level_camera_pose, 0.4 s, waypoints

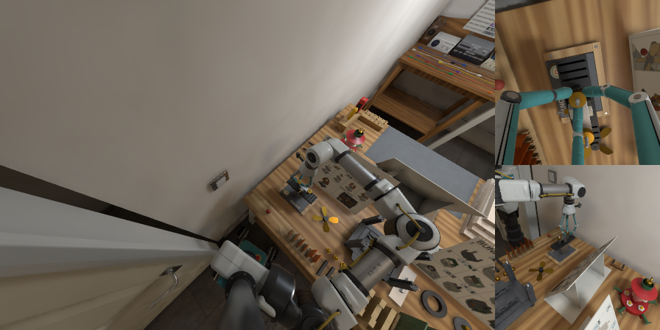R 285 856 348, 1 100 0, 100 -1 2, 18, tips 0 -15 199, 13 7 199, -14 9 199. Base. Camera 1024, 0 88 47, 100 0 0
R571714337501600500600499502018t500500500i500500500m500500500 B500500500

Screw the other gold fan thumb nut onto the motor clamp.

R572714337500600499549499413003t499515495i477489491m523486490
